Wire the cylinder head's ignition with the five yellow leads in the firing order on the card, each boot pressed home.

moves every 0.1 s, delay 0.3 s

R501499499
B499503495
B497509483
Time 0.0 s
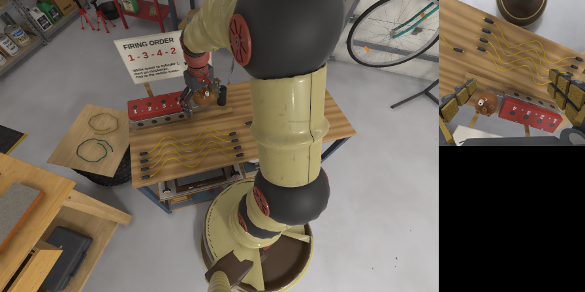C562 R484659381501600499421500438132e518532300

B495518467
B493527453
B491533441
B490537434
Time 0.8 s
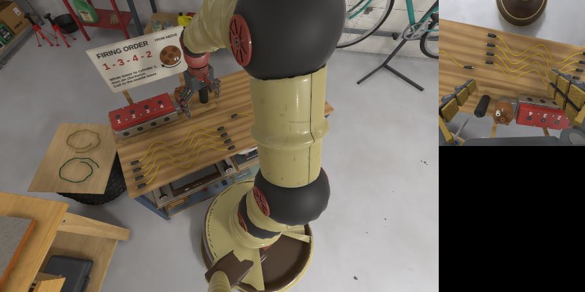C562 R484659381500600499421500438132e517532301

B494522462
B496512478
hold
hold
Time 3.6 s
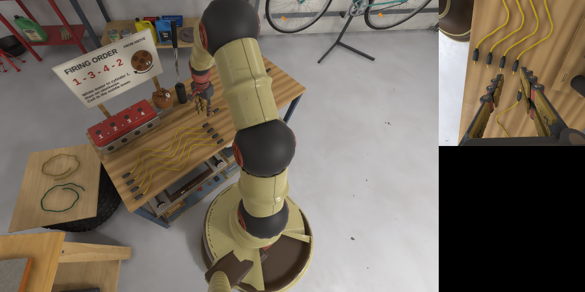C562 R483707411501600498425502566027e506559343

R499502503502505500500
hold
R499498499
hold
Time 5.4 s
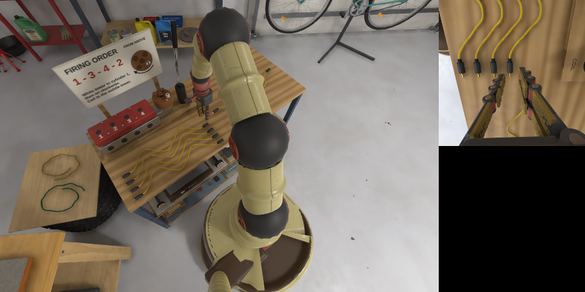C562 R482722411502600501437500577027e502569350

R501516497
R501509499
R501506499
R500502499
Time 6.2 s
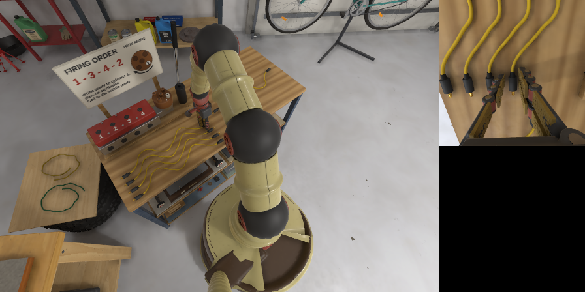C562 R481735409502600502438500579027e499578354

hold
hold
hold
hold
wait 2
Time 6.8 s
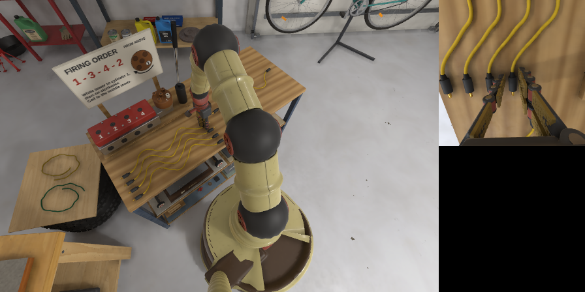C562 R481735409502600501438500579020e499578354

hold
hold
hold
R500494499
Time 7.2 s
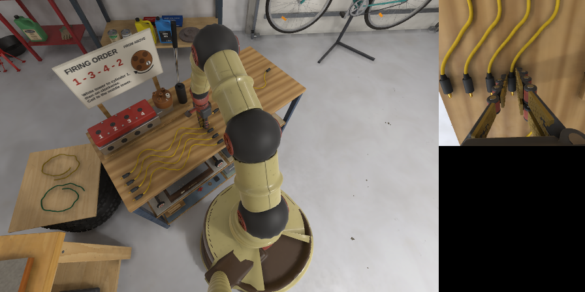C562 R481735409502600501438500579015e499578354

R500490499
R500486499
R500484499
R500485499
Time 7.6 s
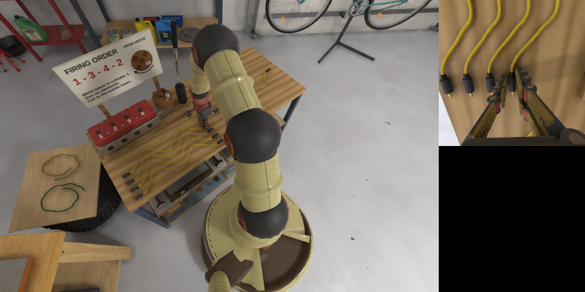C562 R481734409502600502438500579015e500576353

R500488499
R500493499
hold
hold
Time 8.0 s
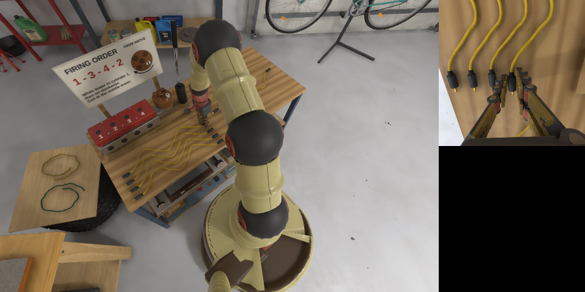C562 R481728409502600502438500579015e500573351

hold
R498491500500501501500
R495484500500503503500
R491476501497509508500
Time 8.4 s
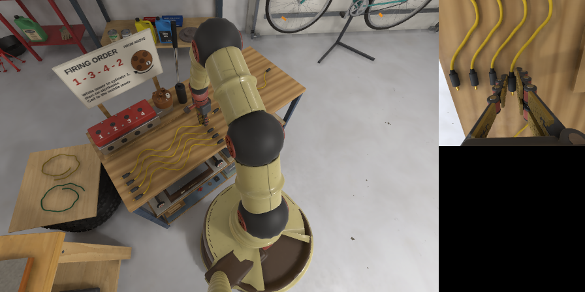C562 R481728409503600501438500579015e500572351

R489472501494514513500
R487468503492517517500
R486468503492517519500
R484468504492517521500
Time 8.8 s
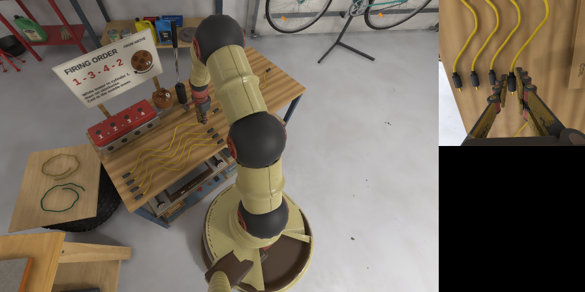C562 R478721410495600499446498584015e504568349

R483469504492516522500
R482470504493515523500
R481471504494515524500
R480472504495515524500
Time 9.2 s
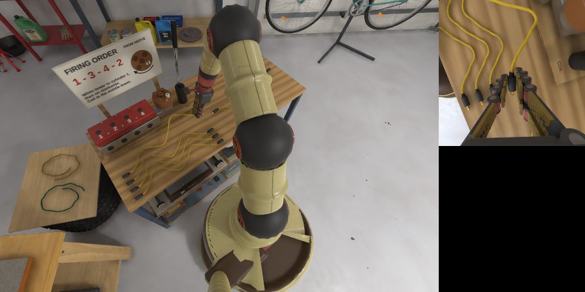C562 R472708411467594493470497595015e512564348

R478473505496515524500
R476474506497514524500
R474476506498514524500
R472477507499515525500
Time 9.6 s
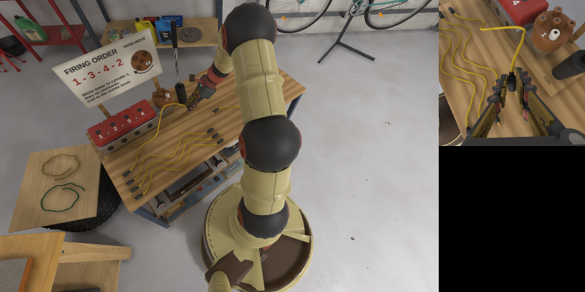C562 R463696414436577496492498600015e518564347

R470478508500516524500
R468481510501517523500
R465483511503517523500
R463487513506518521500
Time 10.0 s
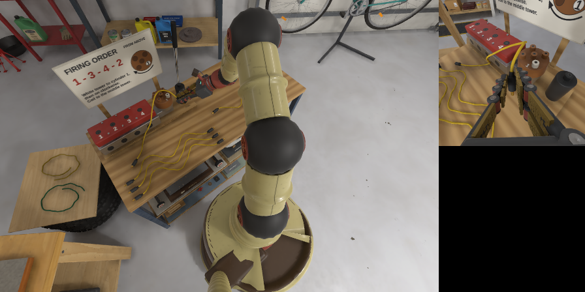C562 R449686418413548513516503599015e518567348

R462490517508520519500
R462495519510522516500
R464499520511522513500
R469503518509517508500
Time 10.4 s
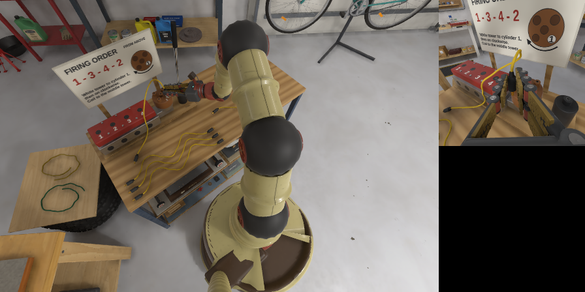C562 R436680424409522535537504593015e509576348

R475505516506511504500
R483504511503505502500
R490502506
R496500503
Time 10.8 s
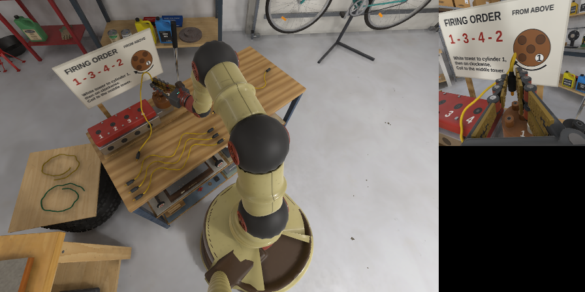C562 R421681434420501560560499580015e496587349

hold
hold
hold
hold
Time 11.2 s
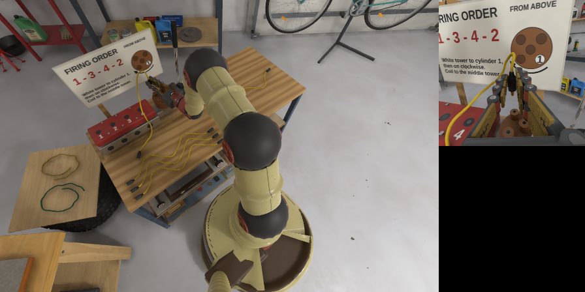C562 R418683436421500561561499579015e493589349

hold
R501498499
hold
hold
hold
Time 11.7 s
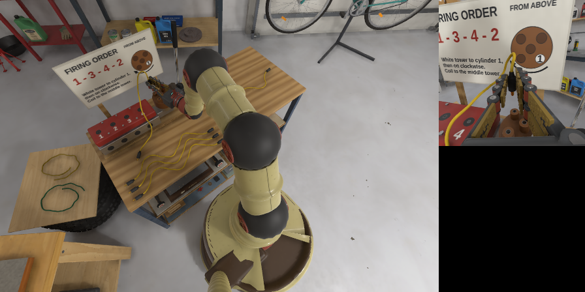C562 R418683436421500561561499579015e493589349

hold
hold
R501502499
R501507499
R502512500
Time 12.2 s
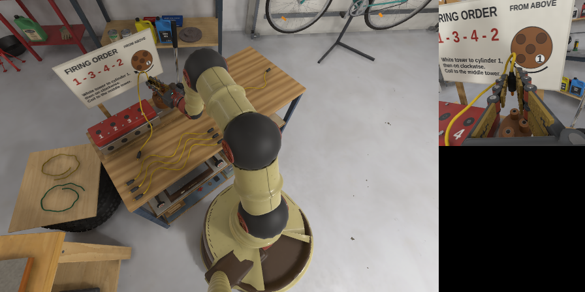C562 R418683436421500561561499579015e493589349

R502515500
R503515500
R502512500
R501509499
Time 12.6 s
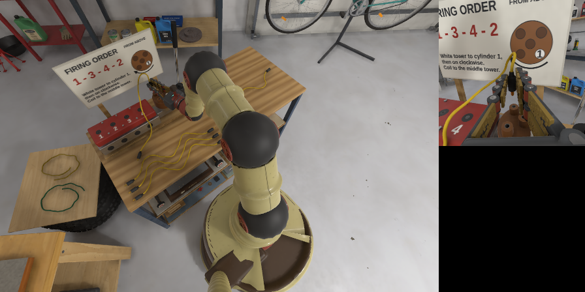C562 R418688436421500561561499579015e493593351

R501507499
R501506499
R501504499
hold
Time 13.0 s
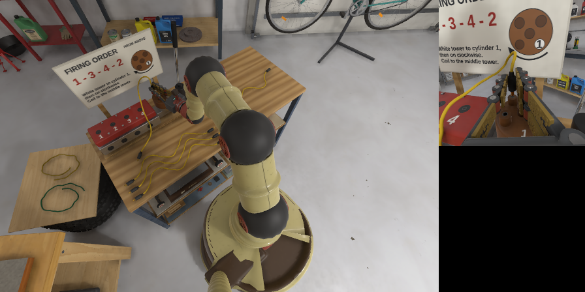C562 R419693436421500561561499579015e492598353

R501502498
hold
hold
hold
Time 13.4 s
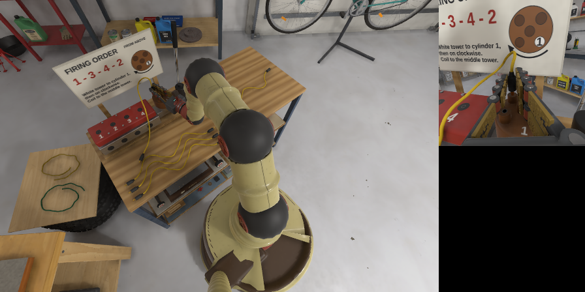C562 R418694436421499561561499579015e492599354

hold
R502503498
R502506498
R502509498
R502512498
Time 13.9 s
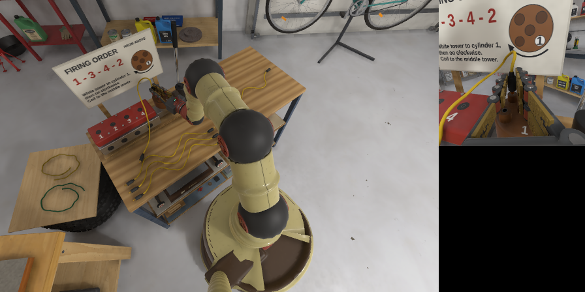C562 R418694436421499561561499579015e492600354

R502513498
R503515497
R504515497
R504515496
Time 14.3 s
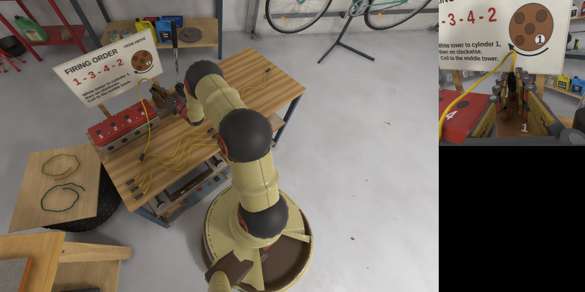C562 R418696437421497561561499579015e491603356

R504510497497501497500
R503504497
R502501498
R502499498
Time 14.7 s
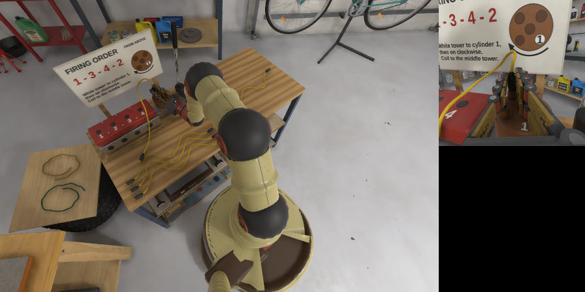C562 R418696438421497561561499579015e490603357

hold
hold
R502498498500500500511
hold
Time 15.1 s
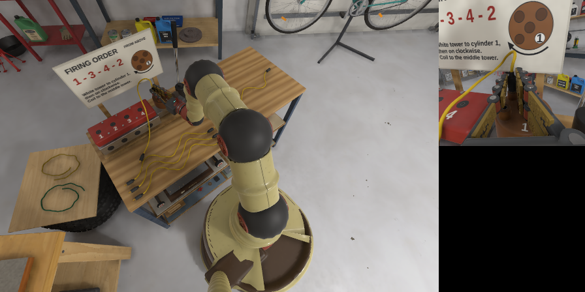C562 R418696437421500562562499579015e491600354

hold
hold
hold
R502498498500500499492
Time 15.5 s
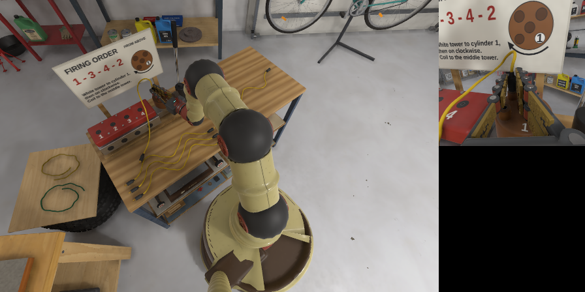C562 R419696436421500562562499579015e492600354

R502498498500500499492
R502498498500500500492
hold
hold
hold
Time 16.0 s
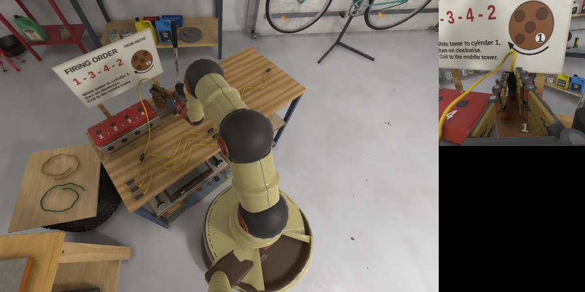C562 R419696436421500562562499579016e492600354

hold
hold
R502499499
R502502499
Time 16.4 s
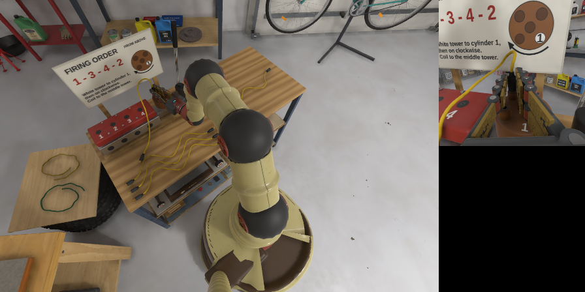C562 R419696436421500562562499579015e492600354

R502506498
R502510498
R502513498
R503515498
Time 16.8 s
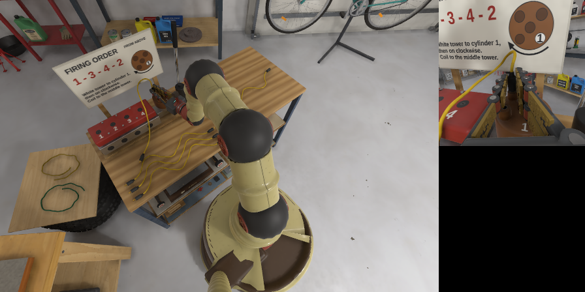C562 R418696437421499561561499579015e491601355

R504516497
R504516496
R504510497
R503501497
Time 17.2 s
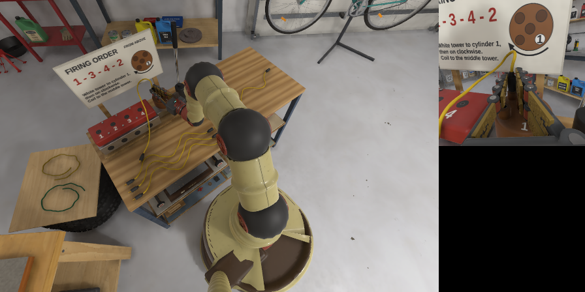C562 R418696438421496561561499579015e490604357

R503498497
R503496497
hold
R503495497
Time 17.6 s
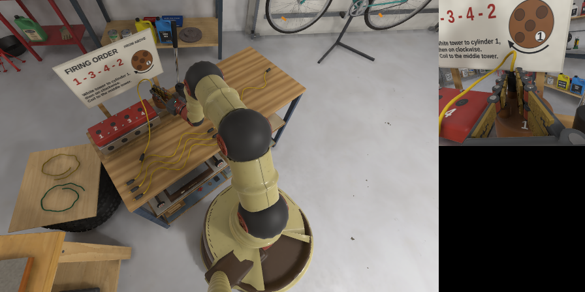C562 R418697436421500561561499579015e492602354

hold
hold
R503496497500500500511
hold
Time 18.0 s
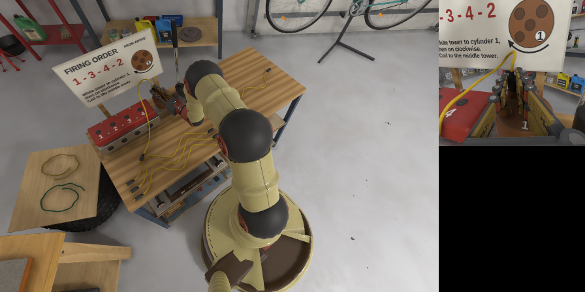C562 R419697436421500562562499579015e492601353

hold
hold
R503496498
hold
hold
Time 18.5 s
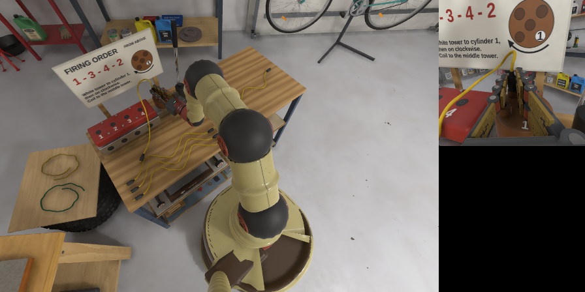C562 R419696435421500562562499579023e492600354

hold
R503497496
R510495490
R514494483502497497500
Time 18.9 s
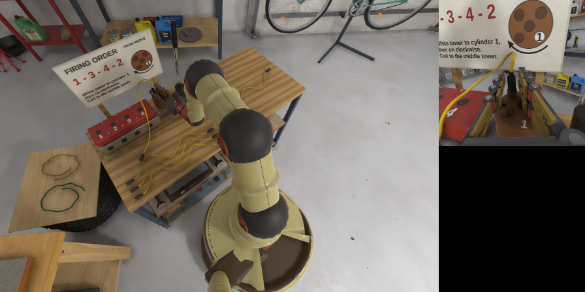C562 R419697436421500562562499579026e492601354

R515494478506491490500
R512494475510486485500
R507494474513483484500
R503494474515481484500
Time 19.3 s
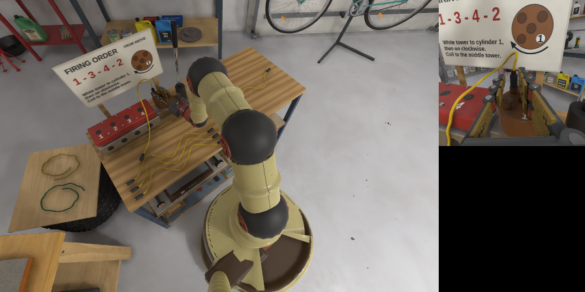C562 R424695428417505555554489583026e496596353

R500495475516480485500
R498495476517480486500
R497496477518480486500
R496495477518479487500
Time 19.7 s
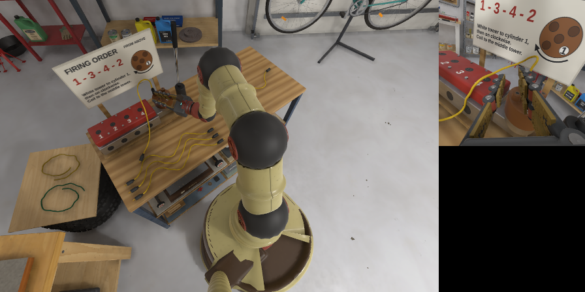C562 R425693418407515534525461588026e503588352

R495495477518479488500
R495496479519480489500
R495496480519480489500
R495496480519479490500
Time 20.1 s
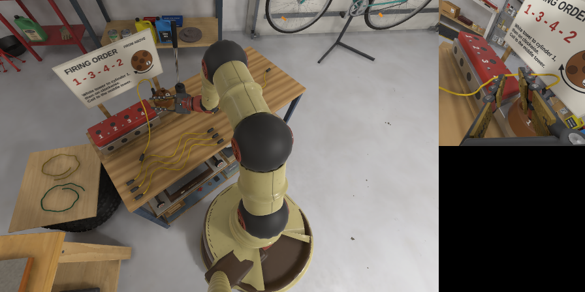C562 R423692409404525514495439579026e505583350

R495496480519479490500
R495498480519479491500
R495498481519479491500
R495499482519479492500
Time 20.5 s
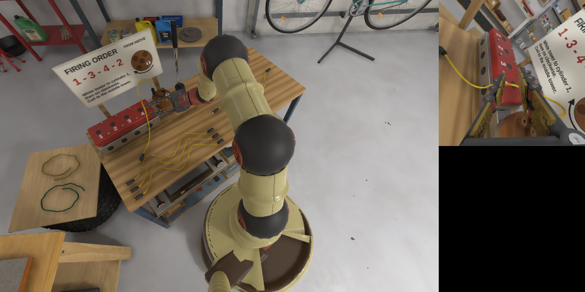C562 R421691400409540493461422549026e504579347

R494499482518479492500
R495501482518479492500
R495500483518479493500
R495501483518478493500
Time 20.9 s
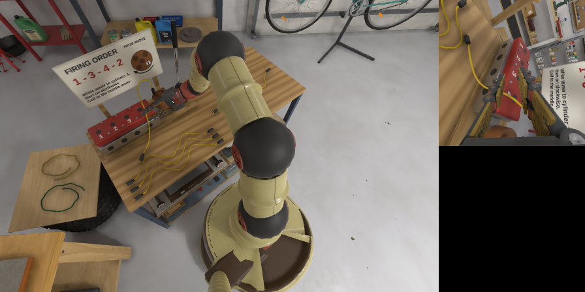C562 R419692393418553480444419516026e501574344

R495502484518478493500
R495503484517478494500
R495503484516477494500
R495503484516477494500
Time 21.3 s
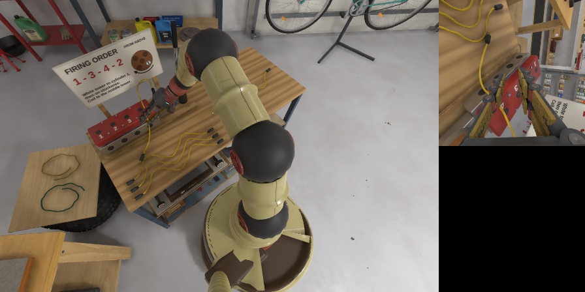C562 R416693386434569471438428470026e496571340

R495503485516477495500
R495504485516477495500
R495505486516476495500
R495505486515476495500
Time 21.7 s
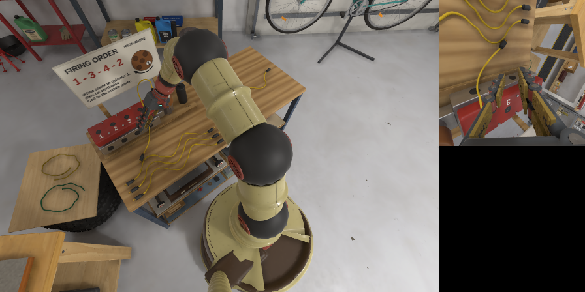C562 R414696379450581469450444434026e491569335

R495506487514476495500
R495506487514476495500
R495506487514475495500
R495505487513475495500
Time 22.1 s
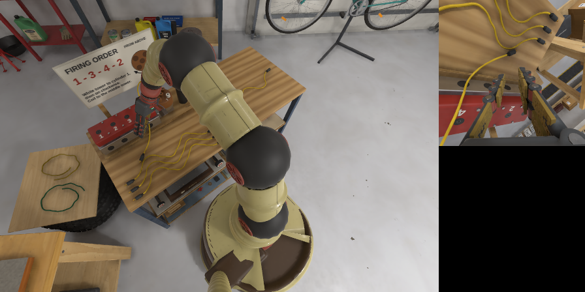C562 R411699374468591473475465410026e485567330

R495505487512475495500
R495505488512475495500
R496505488512474495500
R496505488512474495500
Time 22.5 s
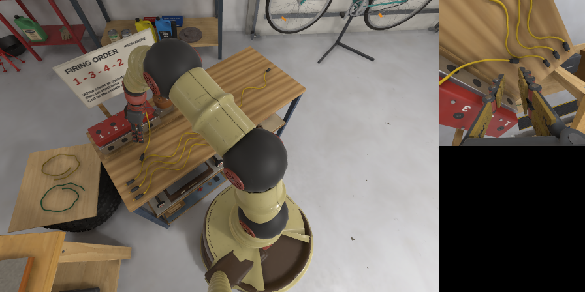C562 R409702369483597482510484402026e479567325

R495506487511474496500
R495506487510474495500
R495505488510474495500
R495505488510474495500
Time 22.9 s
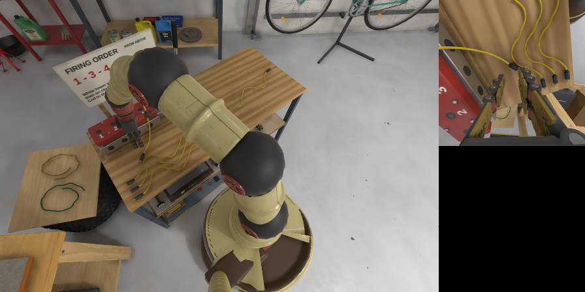C562 R406705364495600495547498412026e473567319

R495506487509474495500
R495506487509474495500
R495505488509473494500
R495504488508474495500
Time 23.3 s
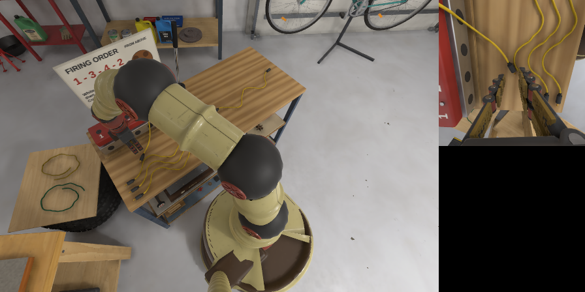C562 R404708359502600507574503433026e469568313

R496504489507476495500
R497503491506481496500
R498502494504488497500
R500500497502493499500
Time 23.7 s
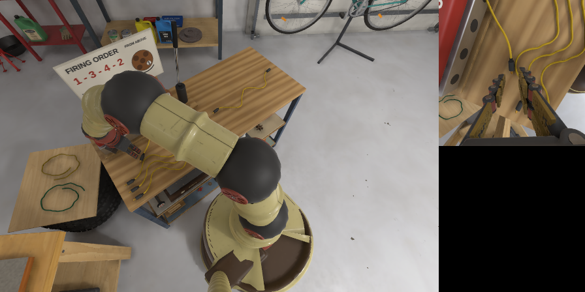C562 R401711355505598520594502467026e465569307

hold
hold
hold
hold
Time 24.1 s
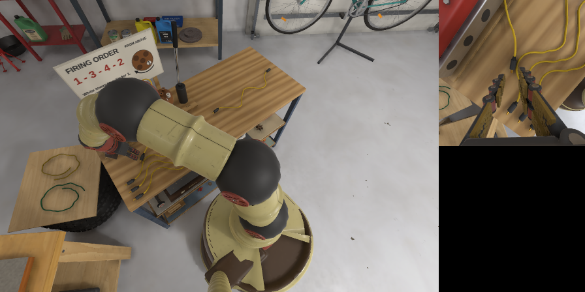C562 R401712353505597524598500479026e464569305

hold
hold
R502498500
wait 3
R501501500501503499500
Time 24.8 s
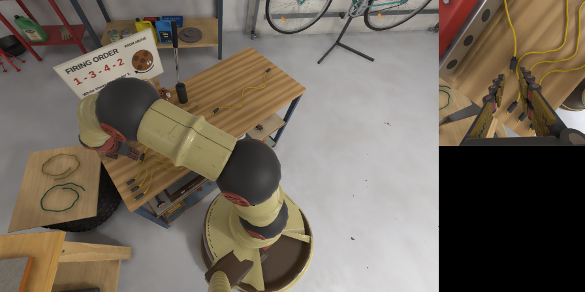C562 R401711353505597524598500479026e464569305

R500505500503507499500
R499510499505511498500
R499513499506514498500
R499510499505512499500
R500506500504507499500
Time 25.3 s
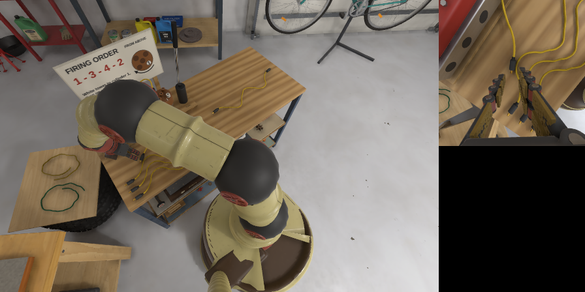C562 R400714353509596527595499470026e461573304

R502502500502503500500
hold
hold
hold
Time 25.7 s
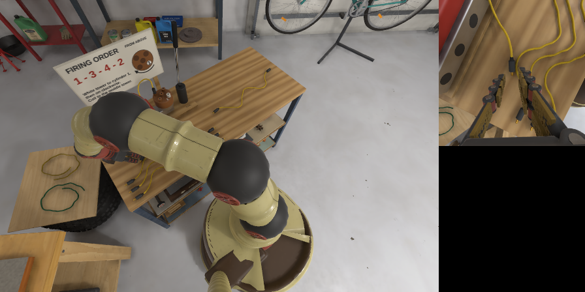C562 R400718353515594531591500458026e458577303

R501498500
R501498500500501500500
R501498500
hold
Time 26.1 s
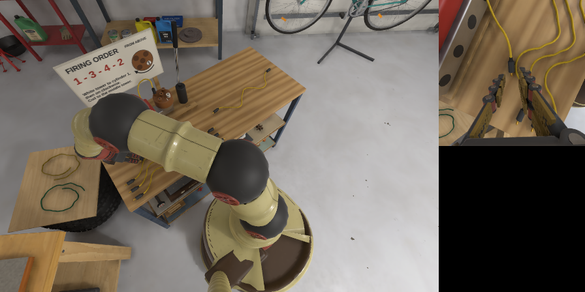C562 R400718353514594531591500458026e458577303

hold
R504504506499500501500
R506511512498500501500
R509520517497500501500
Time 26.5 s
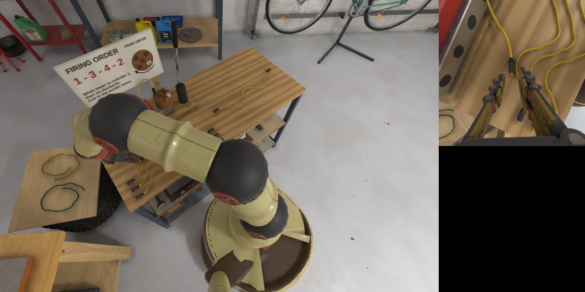C562 R400718353515594531591500458026e457577304

R509524518496500502500
R508523514
R505517508
R503511503
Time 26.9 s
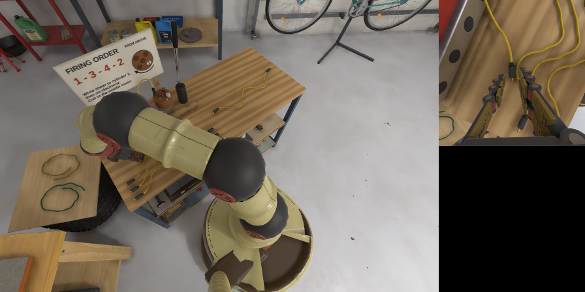C562 R402726360513595527590499457026e457582310

R503506502
R502502501
hold
hold
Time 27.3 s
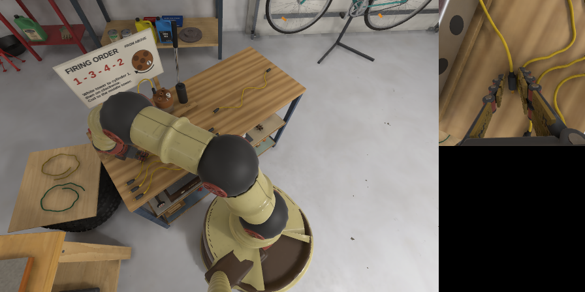C562 R403732362513596526590500457026e456586312

R502500500500500500473
hold
hold
hold
